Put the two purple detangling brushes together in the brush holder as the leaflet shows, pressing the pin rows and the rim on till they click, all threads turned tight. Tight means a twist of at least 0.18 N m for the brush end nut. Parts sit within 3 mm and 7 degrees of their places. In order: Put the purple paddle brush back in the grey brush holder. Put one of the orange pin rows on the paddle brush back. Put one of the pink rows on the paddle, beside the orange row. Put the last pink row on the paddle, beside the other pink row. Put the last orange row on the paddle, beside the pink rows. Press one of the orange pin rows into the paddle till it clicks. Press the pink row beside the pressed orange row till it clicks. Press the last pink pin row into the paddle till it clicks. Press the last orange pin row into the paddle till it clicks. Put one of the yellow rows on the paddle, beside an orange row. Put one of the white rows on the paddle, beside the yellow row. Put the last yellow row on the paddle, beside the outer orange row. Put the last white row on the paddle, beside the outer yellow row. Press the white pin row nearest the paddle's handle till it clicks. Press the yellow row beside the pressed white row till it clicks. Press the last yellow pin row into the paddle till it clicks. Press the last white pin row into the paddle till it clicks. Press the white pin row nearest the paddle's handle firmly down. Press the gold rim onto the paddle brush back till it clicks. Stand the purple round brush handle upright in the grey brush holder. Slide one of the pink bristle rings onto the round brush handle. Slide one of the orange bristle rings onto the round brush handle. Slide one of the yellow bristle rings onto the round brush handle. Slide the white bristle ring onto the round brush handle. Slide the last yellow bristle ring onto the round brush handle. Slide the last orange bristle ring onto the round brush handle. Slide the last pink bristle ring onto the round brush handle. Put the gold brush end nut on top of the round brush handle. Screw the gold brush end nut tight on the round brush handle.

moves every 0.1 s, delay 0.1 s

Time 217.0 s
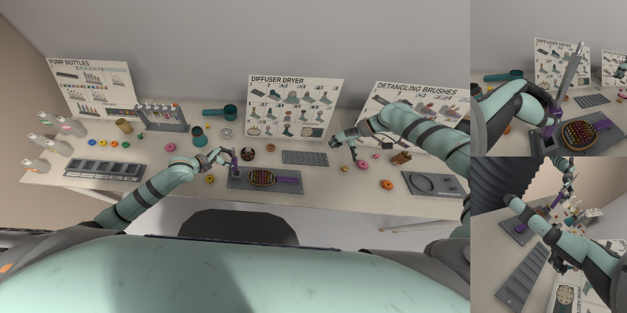C560 R602638338500600500400500509000t604516535i516528563m504529562e623565272 L499632321582557493491500400019t509478606i519447606m503445607e404613252

L501503498500500499500
hold
hold
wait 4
L498498500
hold
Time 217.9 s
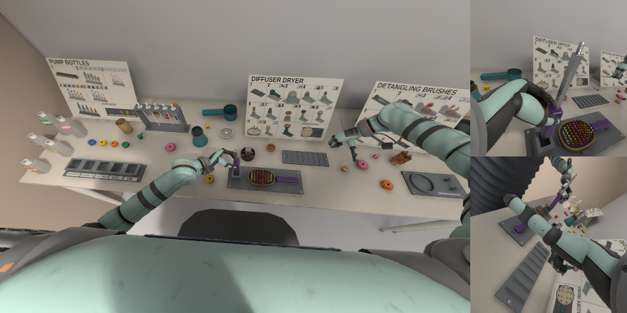C560 R602637338500600500400500509000t604516535i516528563m504529562e623565272 L500634320583556493491500400019t509478606i519447606m503445607e406614251

hold
hold
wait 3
L499499499499499500500
L499499499497498501500
L500500499494497503500
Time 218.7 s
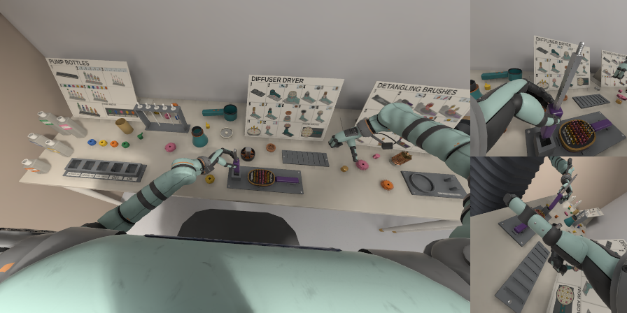C560 R602637338500600500400500509000t604516535i516528563m504529562e623565272 L500634320582556493492499400019t509478606i519447606m503445607e406614251

L501501500492496504500
L501500500494496503500
L501499500496498502500
L500499499498499501500
L499498499
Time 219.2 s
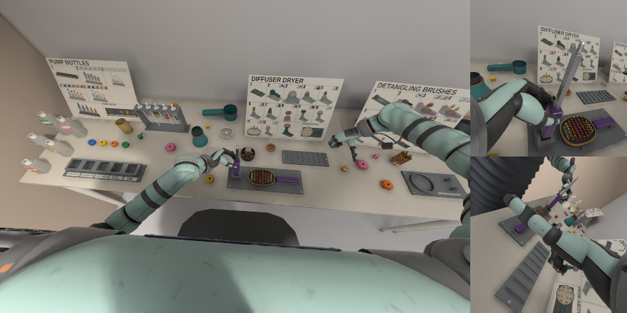C560 R602638338500600500400500509000t604516535i516528563m504529562e623565272 L501635321580560491498487401019t509478606i519447606m503445607e410616251

hold
hold
hold
L499499499
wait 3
L499501500499501500500
L500504500
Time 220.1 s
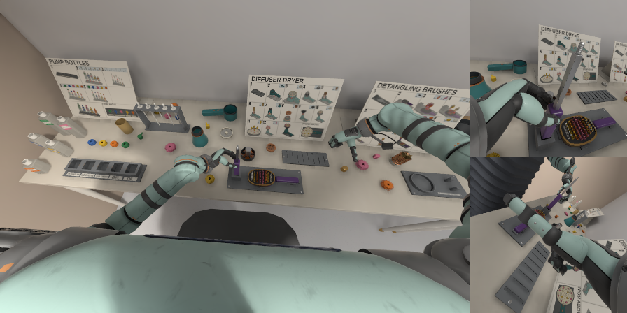C560 R602637338500600500400500509000t604516535i516528563m504529562e623565272 L500635321580560491498487401019t509478606i519447606m503445607e411616251

L500510500500501500500
L499515500500501501500
L499517499
L499516499
L499513499
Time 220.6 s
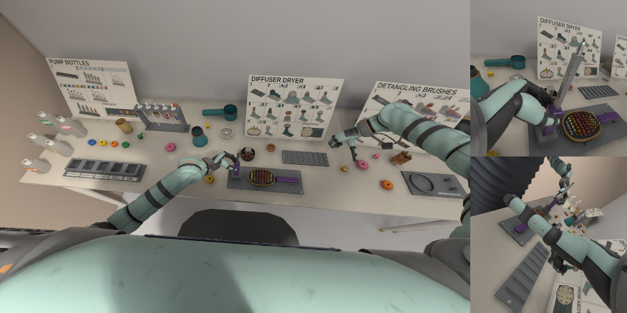C560 R602637338500600500400500509000t604516535i516528563m504529562e623565272 L501644321579560489497486401019t509478606i519447606m503445607e411616252

L499508499
L499503499
hold
hold
Lt503495499i499508498m500506498
Lt501498499i500503499m500502499
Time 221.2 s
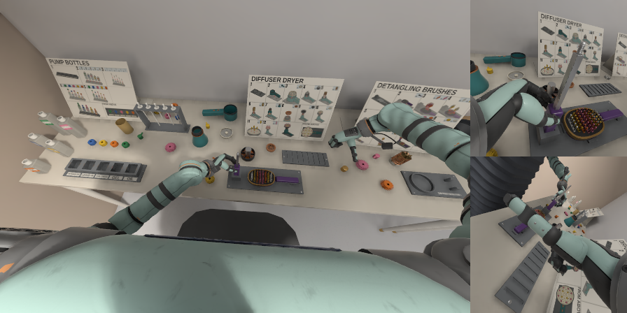C560 R602637338500600500400500509000t604516535i516528563m504529562e623565273 L501646321579560489497487401019t509478606i519447606m503445607e411616252

Lt499500500i500499500m500499500
Lt499499500i500497500m500498500
Lt499500500i500497500m500497500
Lt500501500i500497500m500497500
Lt501504499i500495500m500495500
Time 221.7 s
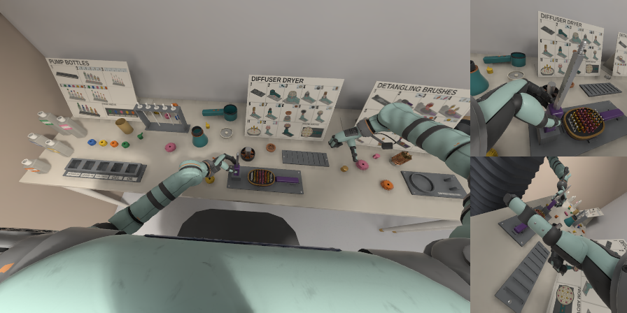C560 R602637338500600500400500509000t604516535i516528563m504529562e623565272 L501646321579560489497486401023t509480606i519446606m503444607e411616251

Lt502506499i500491500m500492499
Lt503509498i499487499m500489498
Li499491499m500493499
Lt502504499
Lt501501500i500499500
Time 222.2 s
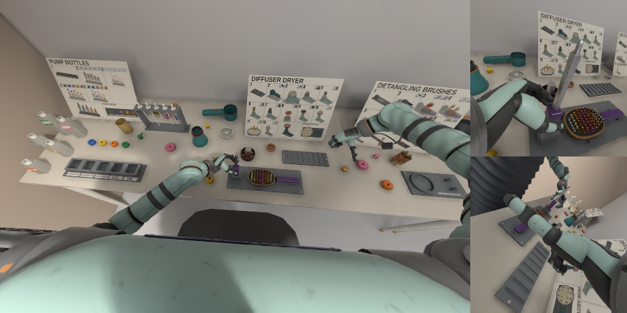C560 R602637338500600500400500509000t604516535i516528563m504529562e623565272 L501646321579560489497486401045t512489604i518432605m503432606e411616251

hold
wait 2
L494495500t500505500i500495500m500495499
L487490501t500511500i500489500m500489500
L478485502t500513500i500487500m500487500
L470483505500500500500
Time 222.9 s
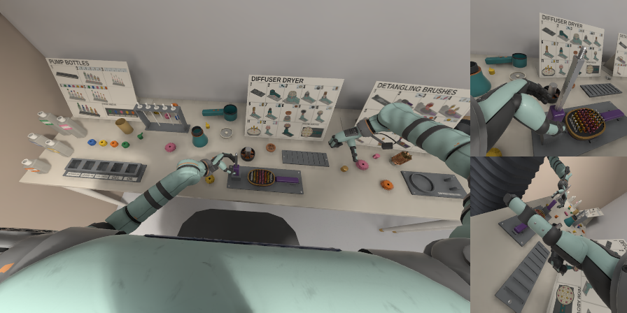C560 R602638338500600500400500509000t604516535i516528563m504529562e623565272 L498645321579560489497486401054t512494605i518427605m503427605e409615252

L464488509500499502500e469480508
L460496513501498505500
L457504516501498506500
L455508518502498507500
L454509519502497508500
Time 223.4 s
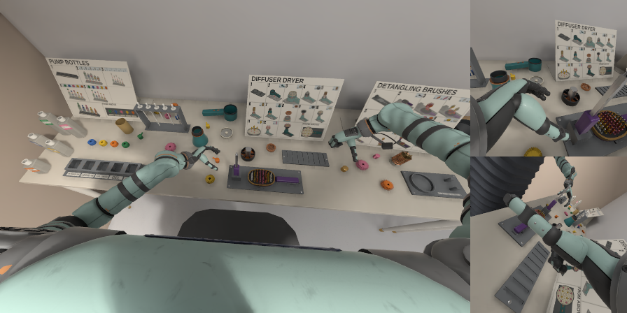C560 R602637338500600500400500509000t604516535i516528563m504529562e623565272 L478641328575565492500487401073t512503604i518418605m503418606e394605255

L454510518502497508500
L455511518502497508500
L455511518501497508500
L455510519501497508500
L455510519502497508500
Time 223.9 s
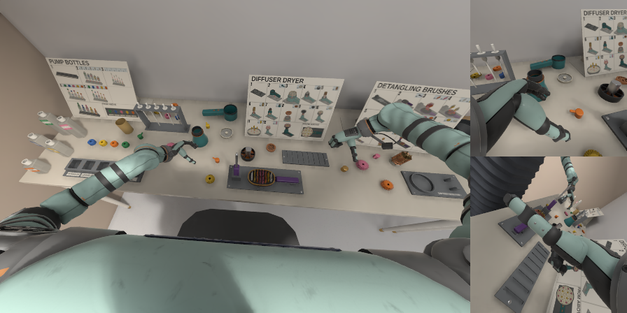C560 R602637338500600500400500509000t604516535i516528563m504529562e623565272 L453648338565576497507491401073t512503604i518418605m503418606e384595258

L455510518502497508500
L455510518502497509500
L455510519502497509500
L455511518502497508500
L457510517502497508500
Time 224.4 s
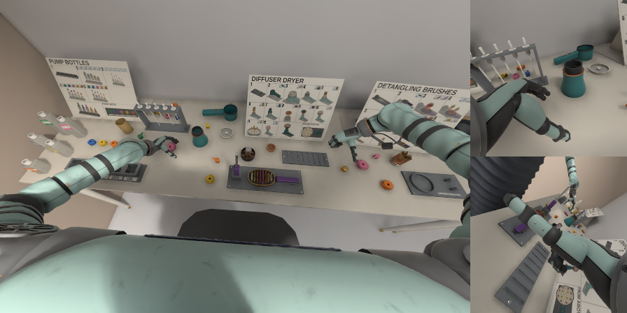C560 R602637338500600500400500509000t604516535i516528563m504529562e623565272 L428655350553585503513496401073t512503604i518418605m503418606e380587263

L460508516501497507500
L470506512501498506500
L481504508501499504500
L491502503
L497499501
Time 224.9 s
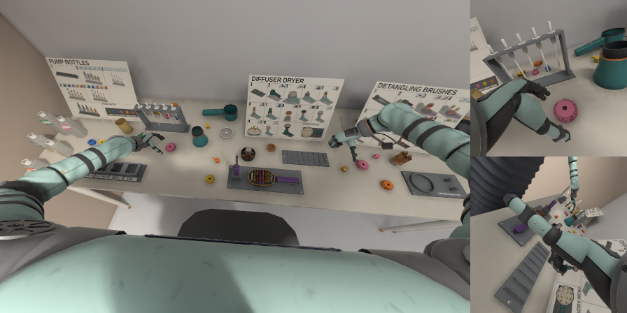C560 R602637338500600500400500509000t604516535i516528563m504529562e623565272 L409660357543590507517499401073t512503604i518418605m503418606e381584269

hold
hold
hold
hold
L501498499
hold
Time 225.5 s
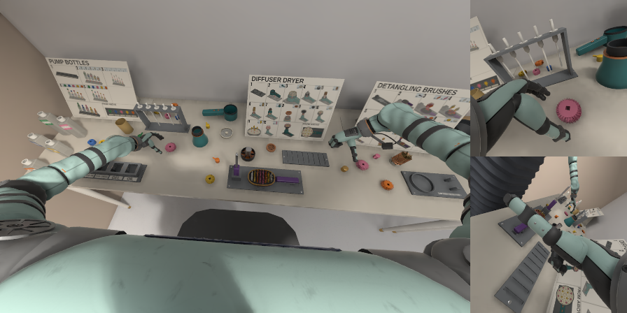C560 R602637338500600500400500509000t604516535i516528563m504529562e623565272 L408660358543590507517499401073t512503604i518418605m503418606e381584269

hold
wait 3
L504502501500502501500
L508506504500505501500
L511510506500507501500
L513514507501508500500
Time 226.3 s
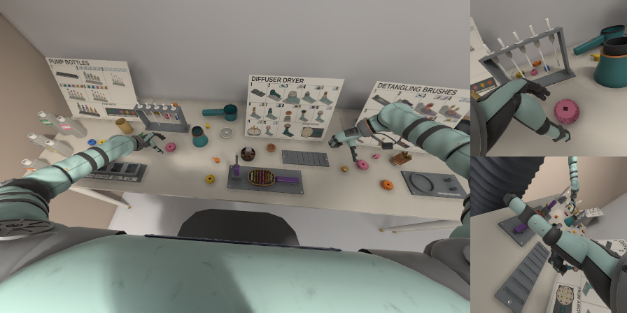C560 R602637338500600500400500509000t604516535i516528563m504529562e623565272 L410661359542591505514500401073t512503604i518418605m503418606e383585271

L512514505501506500500
L509512501
L506508500500501501500
L503505499
hold
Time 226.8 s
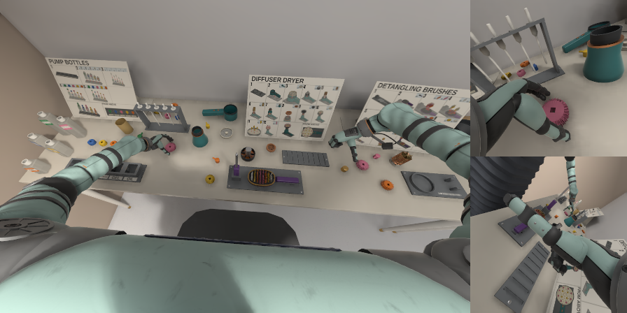C560 R602637338500600500400500509000t604516535i516528563m504529562e623565272 L415669361542591502505500400073t512503604i518418605m503418606e390592274

hold
hold
Lt500497500i500503500m500503500
Lt500495500i500505500m500505500
Lt500495500m500505500
Lt500495500i500505500m500506500
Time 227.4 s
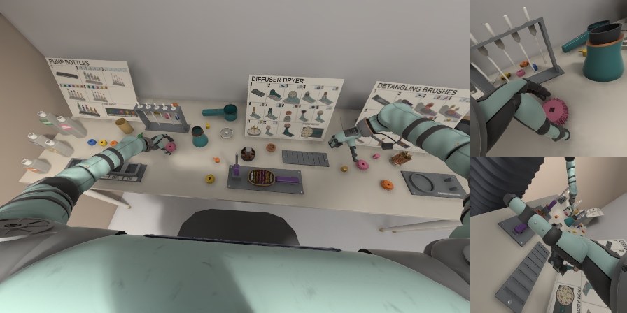C560 R602637338500600500400500509000t604516535i516528563m504529562e623565272 L416669362541591503505501400069t512501605i518421605m503419605e390593275

Lt500495500i500505500
Lt500495500i500505500m500506501
Lt500495500i500505500m500506501
Lt500496500i500505500
Lt500496500i500505500m499505500
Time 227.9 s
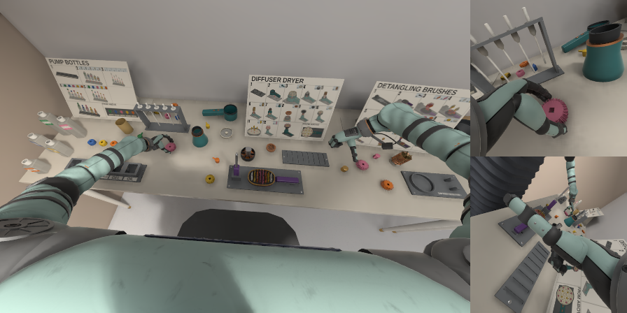C560 R602637338500600500400500509000t604516535i516528563m504529562e623565272 L416669362541591503505501400055t513493605i518429605m504424605e390593275

Lt500501500i500499500m499505500
Li500499500
Lm499505500
hold
Lm500505500
Lm500505500
Lm500505500
hold
Lt500496500i500503500m499501500
Lt501487500i499508500m499503500
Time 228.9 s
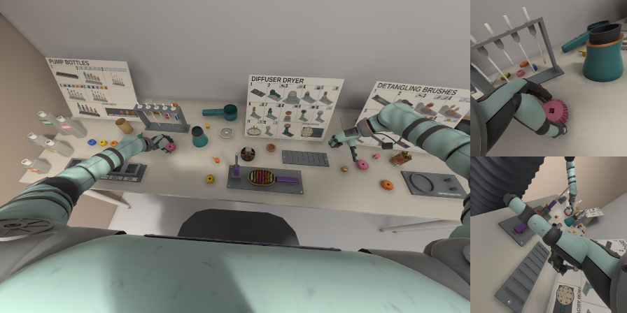C560 R602637338500600500400500509000t604516535i516528563m504529562e623565272 L416669361542591502505501400053t512494604i518429605m504429605e390593275

Lt501480498i499512499m500506499
Lt501479497i499512498m500508499
Lt501479497i500514498m500509499
Lm500510499
hold
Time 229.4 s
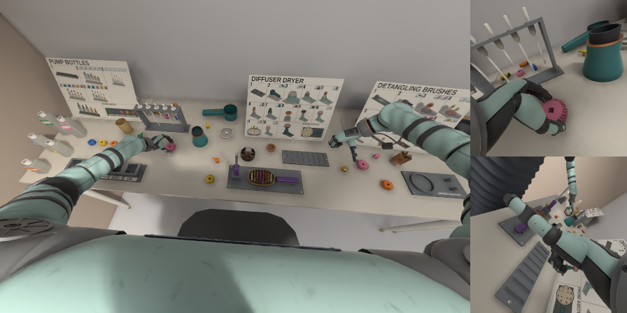C560 R602637338500600500400500509000t604516535i516528563m504529562e623565272 L416669361542591502505501400048t513491605i518431605m504429605e390593275

Li499514498
L500499498
L500494498
L502487498500501499500
L507476496500503499500
L514469492500505500500
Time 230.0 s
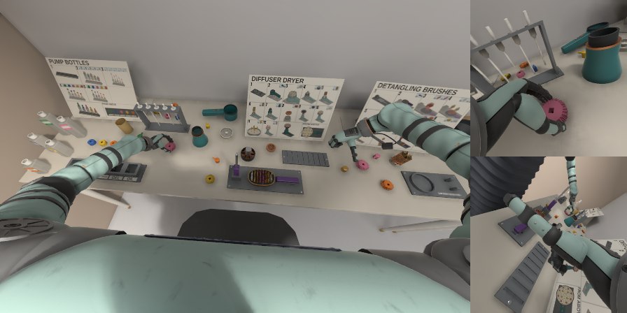C560 R602637338500600500400500509000t604516535i516528563m504529562e623565272 L416667361542591502504500400048t513491605i518431605m504430605e389591274

L524466488500509500500
L531466485500512500500
L534466483499513499500
L536466482499514499500
L536467482500514499500
